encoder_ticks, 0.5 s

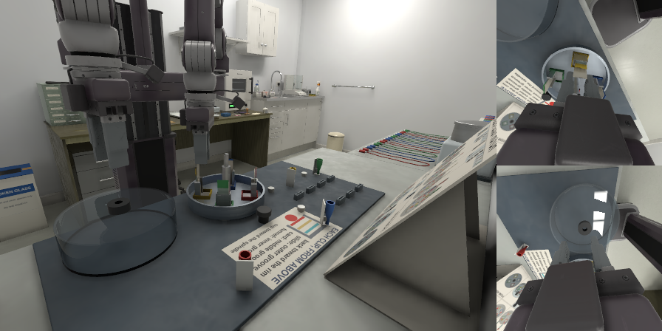R joints 14 16 40 101 -1 23 70, 384 -272 1001, 0 0 -100, -99 -11 0, 43. L joints -41 31 39 89 1 21 -95, 344 -60 946, 0 -1 -100, -70 71 -1, 24. Torso joints 825. Base. Camera 815 -388 1129, -65 68 -34, 72 70 3
2209,2233,2498,3200,2041,2308,2844,43,1580,2396,2487,3061,2055,2290,968,24,825,0,0,2048

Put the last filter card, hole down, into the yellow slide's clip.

2209,2233,2498,3200,2041,2308,2844,43,1578,2452,2501,3028,2056,2255,968,23,825,0,0,2048
